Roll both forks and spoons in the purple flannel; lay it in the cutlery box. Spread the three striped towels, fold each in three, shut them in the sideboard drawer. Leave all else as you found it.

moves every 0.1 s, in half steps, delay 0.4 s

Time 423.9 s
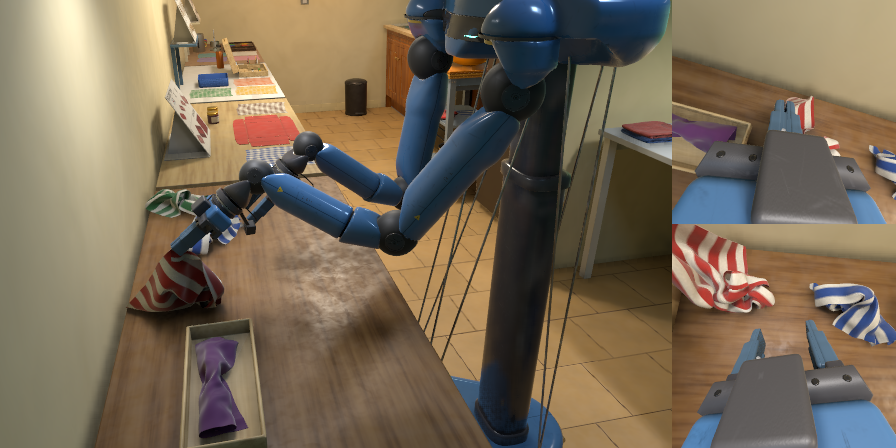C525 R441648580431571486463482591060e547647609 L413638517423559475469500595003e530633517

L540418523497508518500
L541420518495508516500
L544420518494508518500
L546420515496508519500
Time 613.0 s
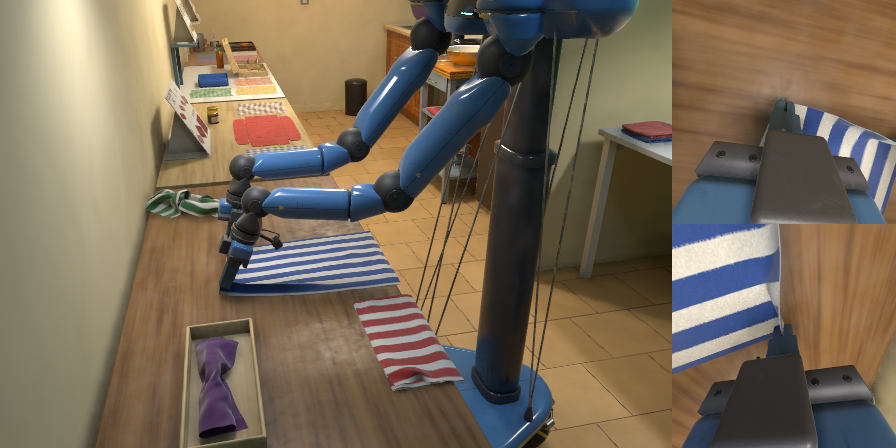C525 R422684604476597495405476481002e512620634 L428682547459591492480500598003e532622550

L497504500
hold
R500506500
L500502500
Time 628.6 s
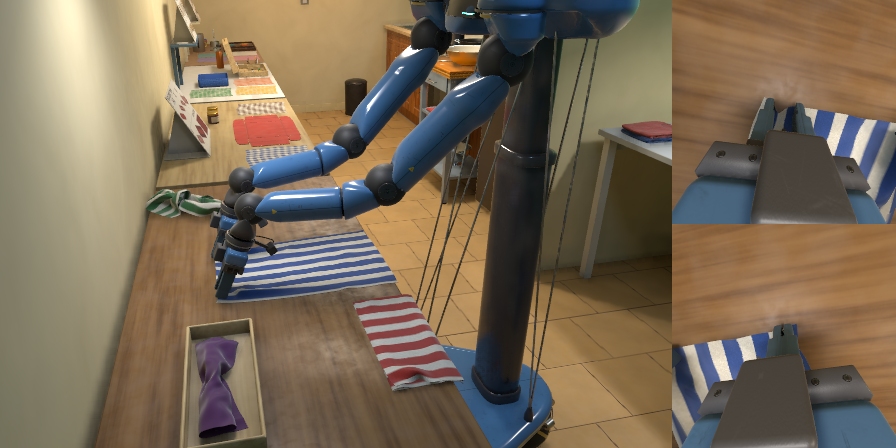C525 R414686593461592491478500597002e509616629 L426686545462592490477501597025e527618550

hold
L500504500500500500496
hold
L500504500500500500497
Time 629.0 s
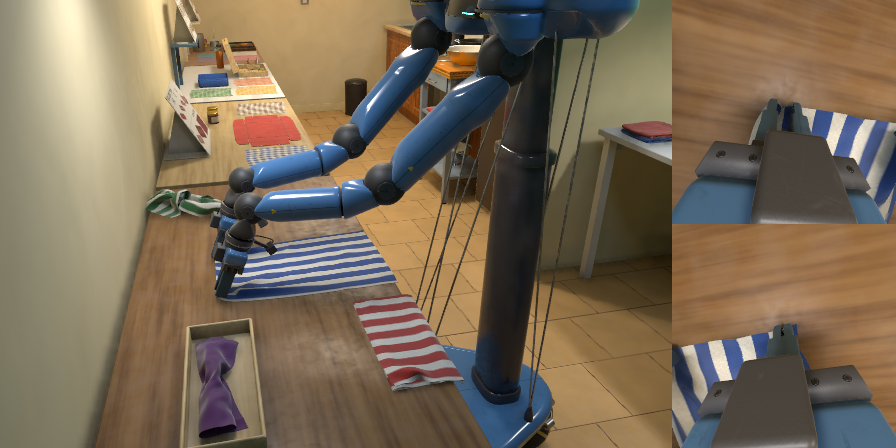C525 R414686593461592491478500597002e509616629 L426686546462592490477500597017e527618550

hold
L500504500500500497497
hold
L500504503500500500497
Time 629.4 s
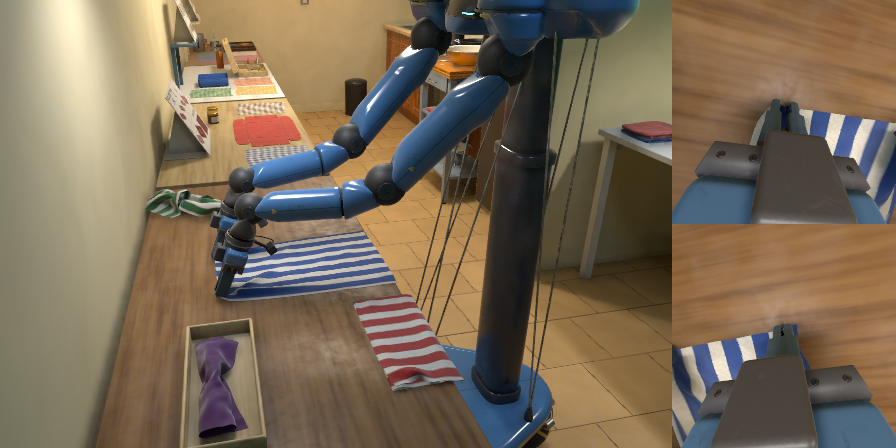C525 R414686593461592491478500597002e509616629 L426686546461592490477500597010e527618550

hold
hold
R503496500500500500490 L502498501
R504488501 L503488502
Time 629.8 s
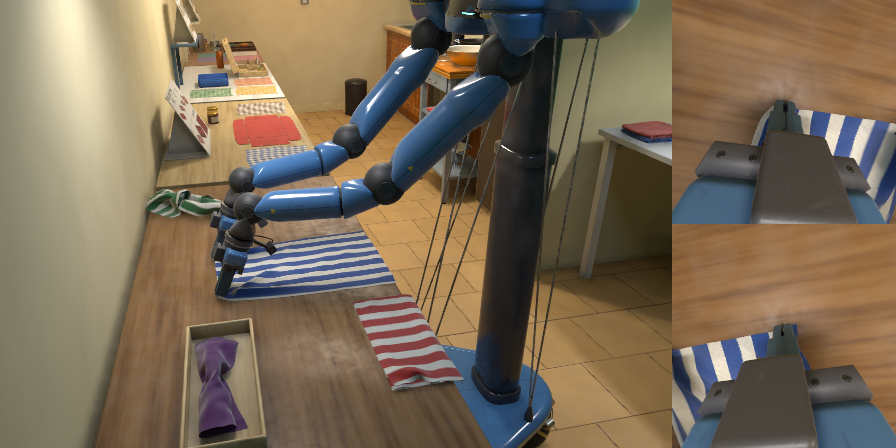C525 R414686593461592491478500597002e509616629 L426686545462592490477501597002e526617550

R509472502 L505472504500502503500
R513458502500500503500 L511458506
R524450505498500506500 L522450507501500506500
R528446509498500506500 L528444509500500507500
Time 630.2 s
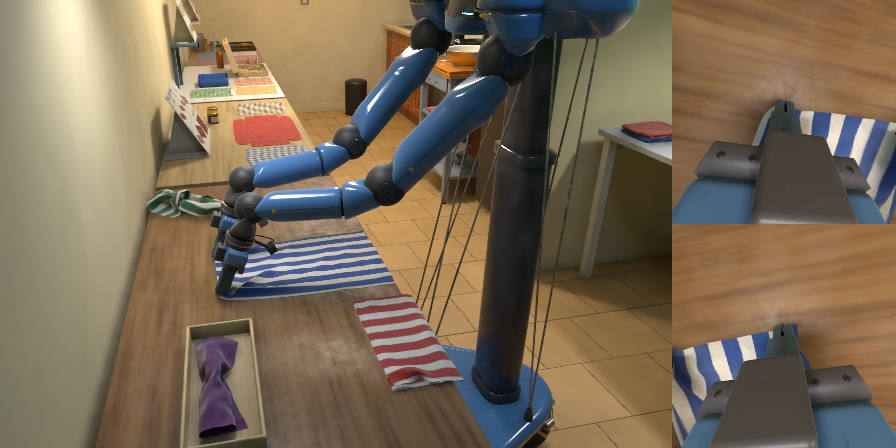C525 R415685593461592491478500597002e510617630 L426685546462592490477501597002e528618550

R534448511498500506500 L534448511498500506500
R537452510498500506500 L537452510498500506500
R540458513498500506500 L539458512498500506500
R543462512500500507500 L542462514498500506500
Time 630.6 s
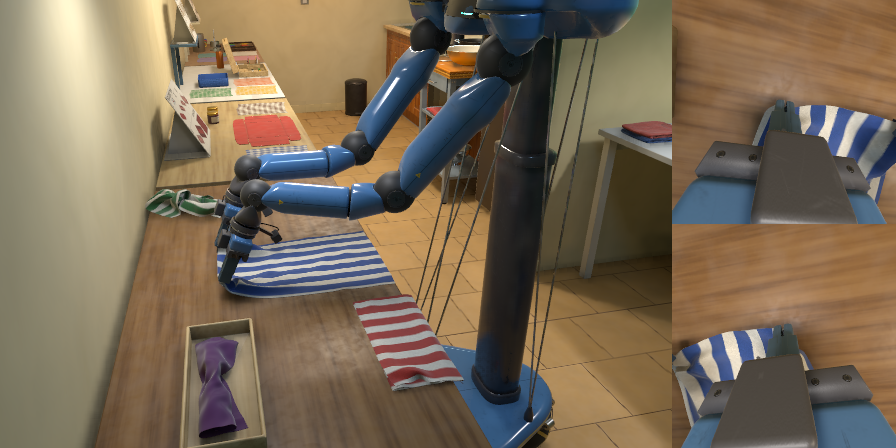C525 R418676594459591491478500597002e515621631 L430676547459591491477499597002e532622550

R548466513500500507500 L548466513498498506500
R549470514498500506500 L550470513497498508500
R549476514498500506500 L548476513497500508500
R543482512498500506500 L543482512499500504500
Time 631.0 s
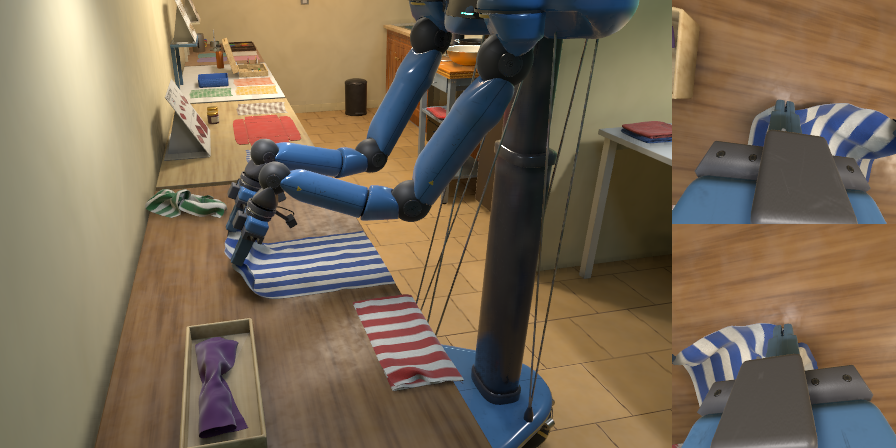C525 R427665596454588489477500597002e524628635 L438665549454588490478500597002e542629551

R531488508 L531488508500500503500
R516494505 L518494506499500502500
R506498502500500500500
R502500501 L500500500
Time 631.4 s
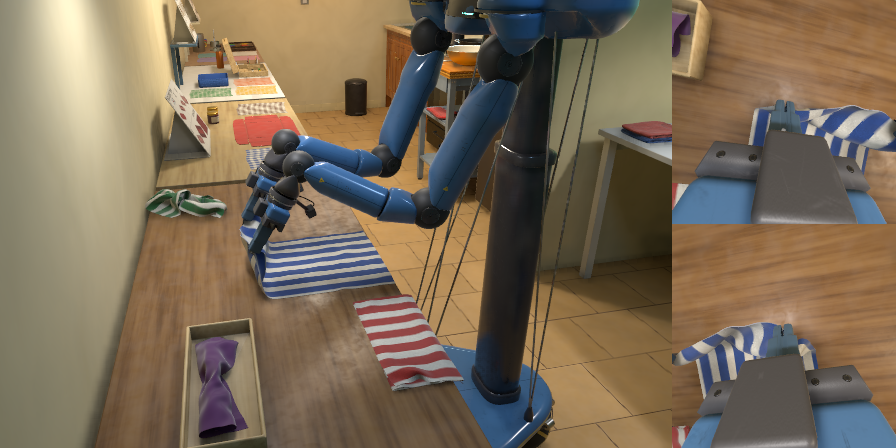C525 R438659599450586488477500597002e534634639 L449659552449585488477500597002e553634552

hold
hold
hold
hold
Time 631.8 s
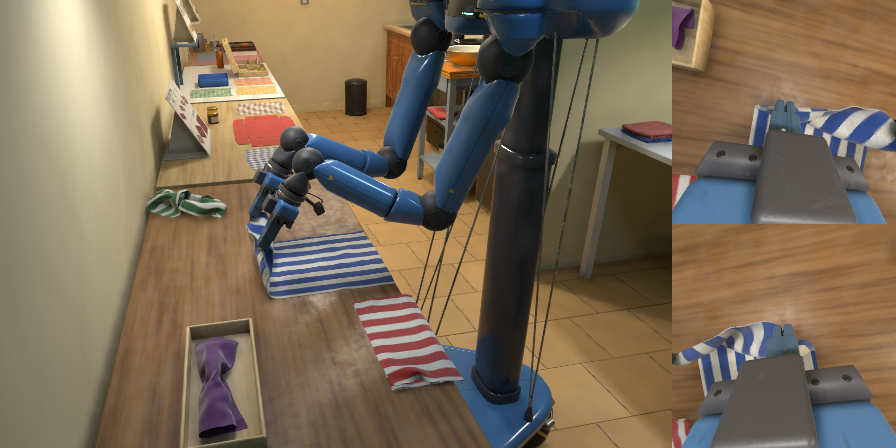C525 R441658600449585488477500597002e539635641 L452658553449585488477500597002e557636552

hold
B496500500
B485500500
B470499500
L510492503 B457499500
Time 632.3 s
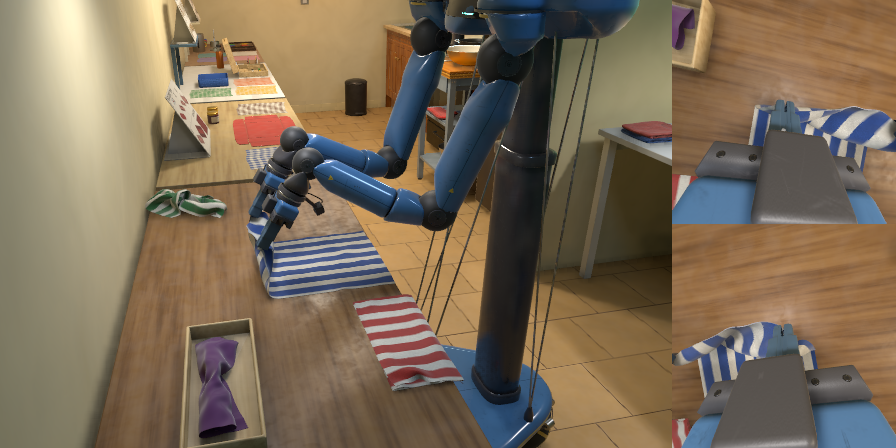C525 R441658600449585488477500597002e539635641 L452658553449585488477500597002e557636552

B448499499
B446499499
B451498500
R496504499500500500500 B461499500
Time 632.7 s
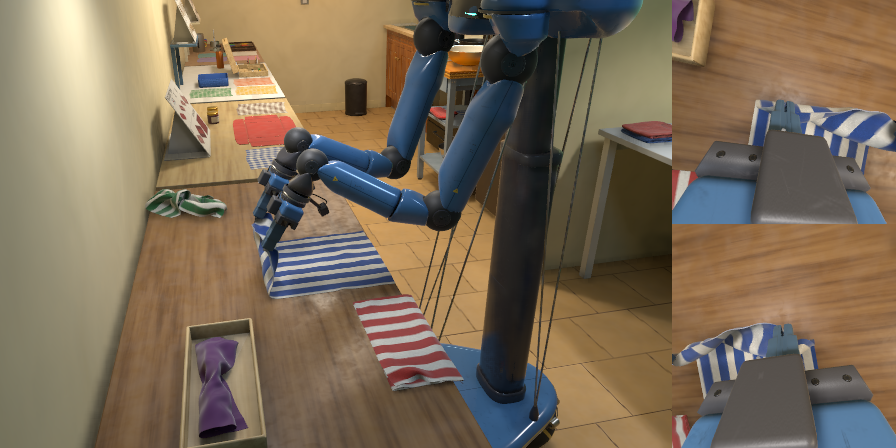C525 R449659602449585488477500597002e550635643 L460659555449585488477500597002e569636555

B475499500
B490500500
hold
hold
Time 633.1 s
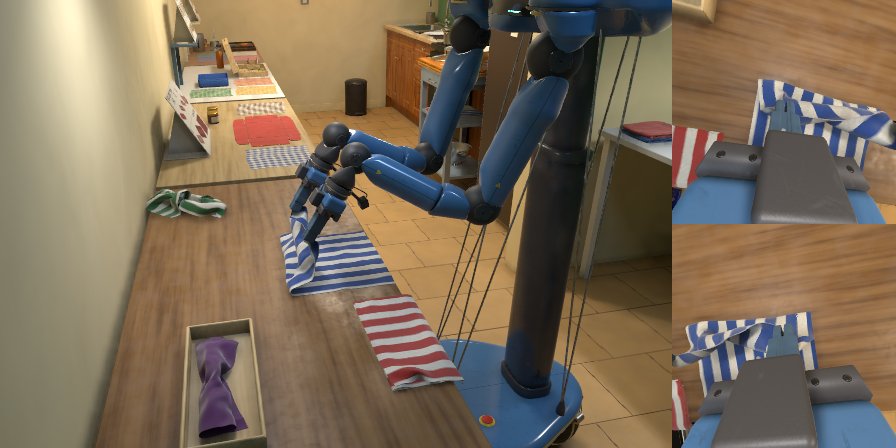C525 R472657607448585488477500597002e568635647 L483657560448585488477500597002e586636559

hold
hold
hold
hold
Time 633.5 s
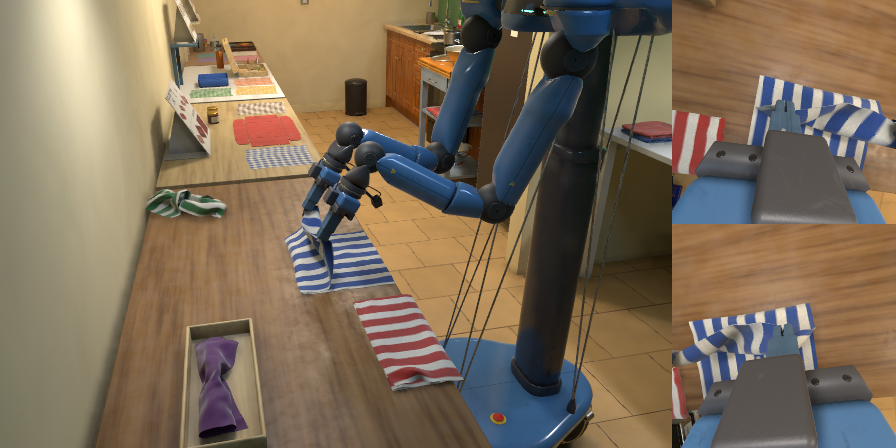C525 R477658609448585488477500597002e574636649 L488658561449585488477500597002e592636560

hold
hold
hold
hold
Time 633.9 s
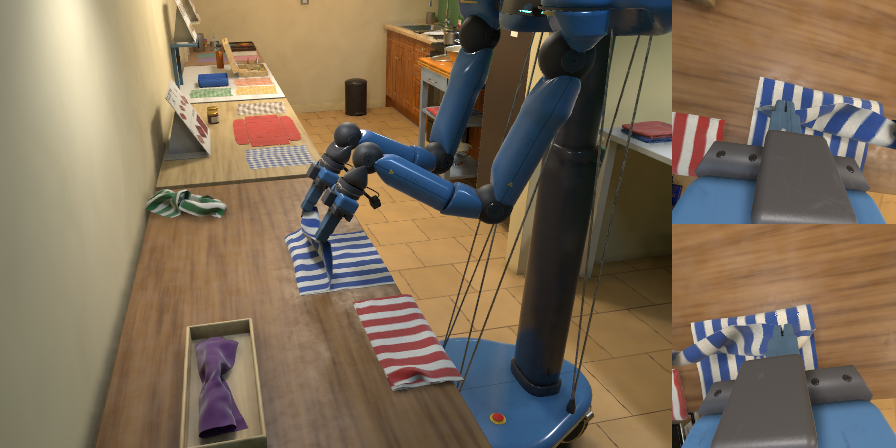C525 R477658609448585488477500597002e574636649 L488658562449585488477500597002e592636560

hold
hold
hold
R506500502 L506500499
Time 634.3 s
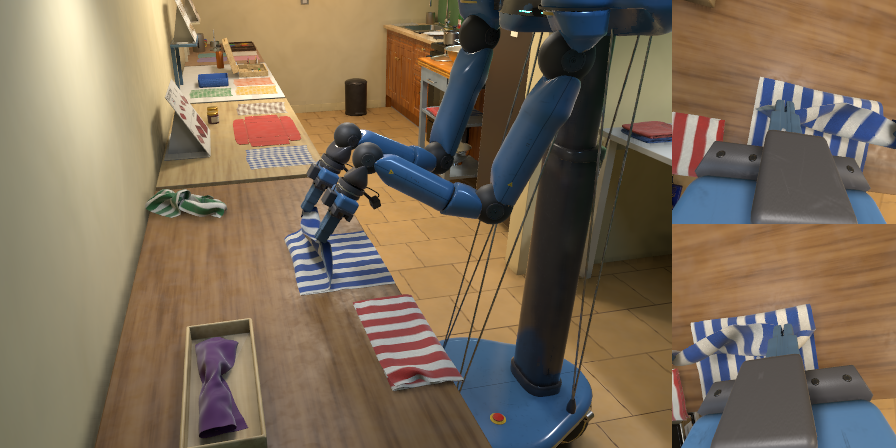C525 R477658608449585488477500597002e574636649 L488658561449585488477500597002e593636560

R515498504499500502500 L516498499500500503500
R530496507498500506500 L530496500498500506500
R543496512498500509500 L543496502497500508500
R554494515498500509500 L555496504498500509500
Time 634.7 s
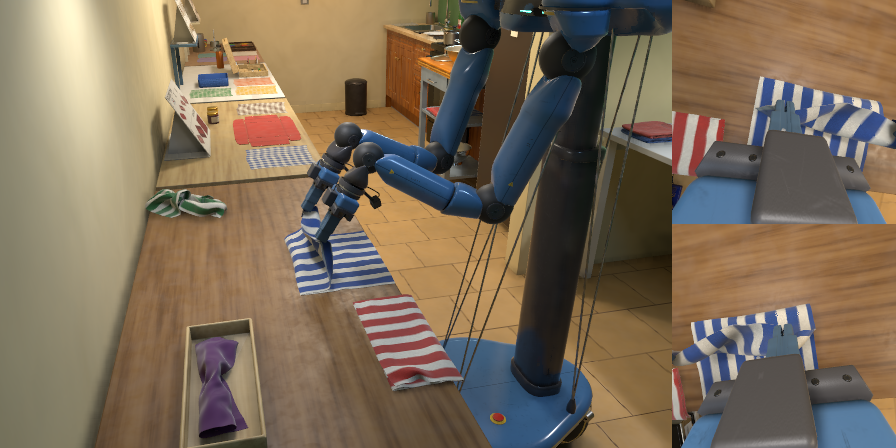C525 R477658609448585488477500597002e574636649 L488658562449585488477500597002e593636560

R559496514498500509500 L560496503497500510500
R561498516497500510500 L561498506497500510500
R559498514497500510500 L560498510497500510500
R559500514497500510500 L559500512497500510500
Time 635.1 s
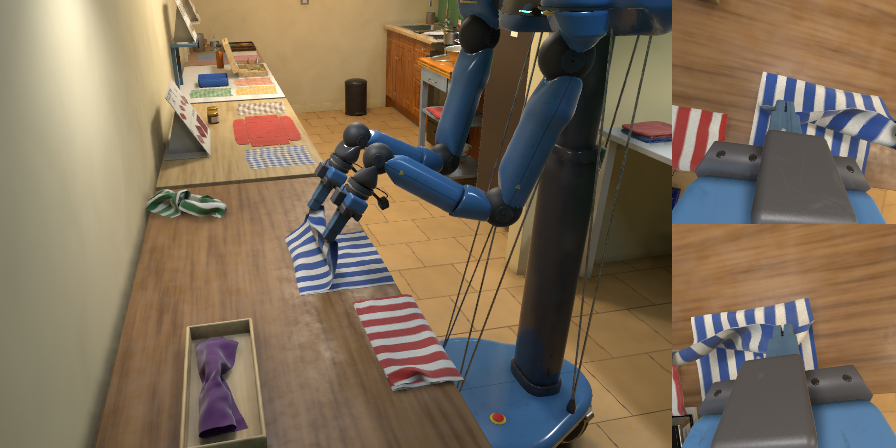C525 R483658610445583487477500597002e581638652 L494657562445583487477500597002e600638560

R559502514496500512500 L560502513497500510500
R561504516496500512500 L560504513497500510500
R561506516496500512500 L559506514496500512500
R560506513498500513500 L559506514496500512500
